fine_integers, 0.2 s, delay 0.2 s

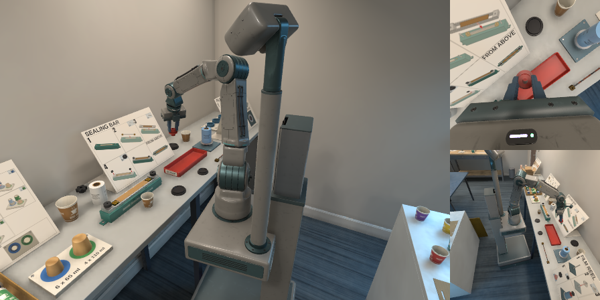R 467 -278 201, 23 -21 -95, -66 -75 0, 26. Base. Camera -177 815 694, 28 -85 -44, -95 -32 1
46739,-27778,20112,27983,-10593,4476,2634,0,0,0

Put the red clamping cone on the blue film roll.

42092,-36723,20209,26001,-14038,4160,1617,-1,-1,1
